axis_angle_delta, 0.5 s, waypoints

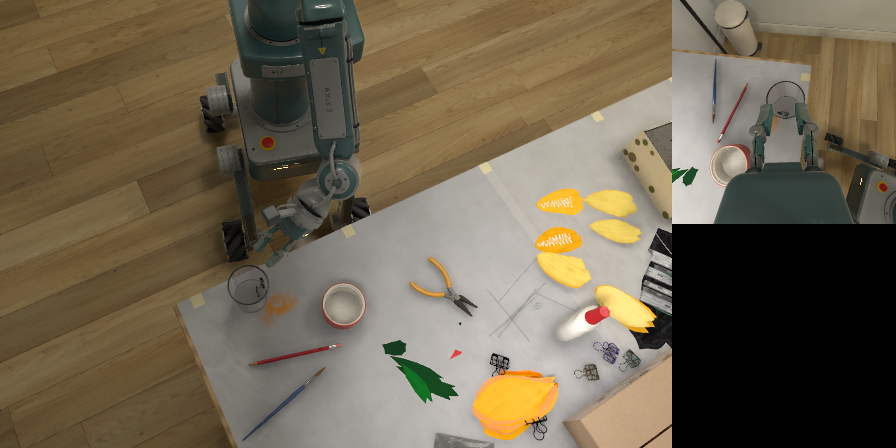R 619 -139 188, 33 -70 -63, -91 -42 -1, 25. Camera 957 -160 1162, -35 15 -92, 23 97 7

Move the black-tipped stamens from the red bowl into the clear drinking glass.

position: -0.1 0.3 0.6; rotation: -0.03 -0.98 -0.19 0.1
